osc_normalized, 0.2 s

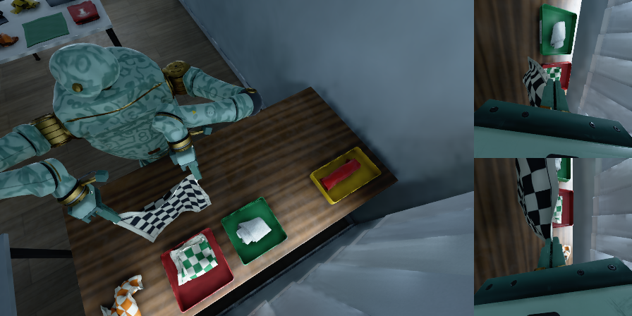R 483 -147 352, 48 21 -85, 84 16 52, 2. L 482 124 350, 50 0 -87, 85 -17 49, 2. Base. Camera 757 118 1005, -37 21 -91, 50 87 0

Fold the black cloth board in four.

[0.000, 0.000, 0.000, 0.000, 0.000, 0.000, 0.94, 0.000, 0.000, 0.000, 0.000, 0.000, 0.000, 0.94, 0.000, 0.000, 0.000]
